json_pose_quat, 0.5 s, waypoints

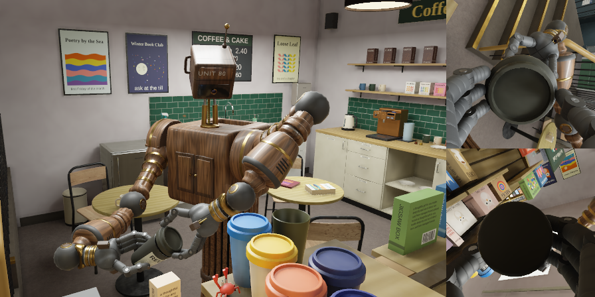R 561 148 1190, -56 83 6, -74 -53 41, 60, tips 0 -41 144, 23 31 146, 0 37 146, -23 34 146. L 538 233 1254, 34 -73 -60, -3 -64 77, 81, tips 0 50 145, 23 -42 147, 0 -48 147, -23 -43 146. Camera 1221 856 1726, -81 -54 -22, -56 83 1
{"right": {"position": [0.561, 0.148, 1.190], "rotation": [0.199, -0.524, 0.444, 0.699], "gripper": 0.060, "thumb": [0.000, -0.041, 0.144], "index": [0.023, 0.031, 0.146], "middle": [0.000, 0.037, 0.146], "ring": [-0.023, 0.034, 0.146]}, "left": {"position": [0.538, 0.233, 1.254], "rotation": [0.420, 0.891, 0.058, 0.161], "gripper": 0.081, "thumb": [0.000, 0.050, 0.145], "index": [0.023, -0.042, 0.147], "middle": [0.000, -0.048, 0.147], "ring": [-0.023, -0.043, 0.146]}}

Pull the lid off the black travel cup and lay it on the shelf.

{"right": {"gripper": 0.045, "thumb": [0.000, -0.016, 0.139], "index": [0.023, 0.018, 0.143], "middle": [0.000, 0.023, 0.144], "ring": [-0.023, 0.020, 0.144]}, "left": {"position": [0.537, 0.238, 1.257], "rotation": [0.419, 0.892, 0.058, 0.160], "gripper": 0.066, "thumb": [0.000, 0.023, 0.142], "index": [0.023, -0.027, 0.145], "middle": [0.000, -0.034, 0.146], "ring": [-0.023, -0.027, 0.145]}}
